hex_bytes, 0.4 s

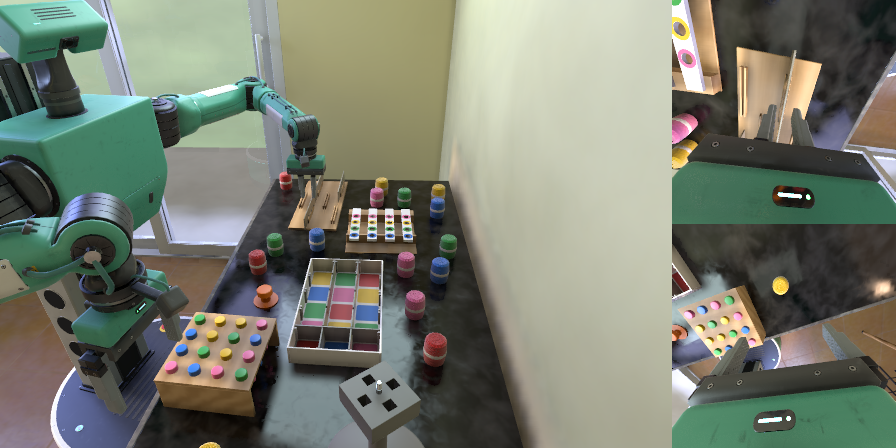R -268 443 389, 0 100 0, -28 0 -96, 110. L -107 593 1181, 0 100 0, -99 0 13, 23. Base. Camera 684, -2 51 86, 100 4 0

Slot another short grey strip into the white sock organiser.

80480080280080080000079E81F9128048167FBCA5800800800
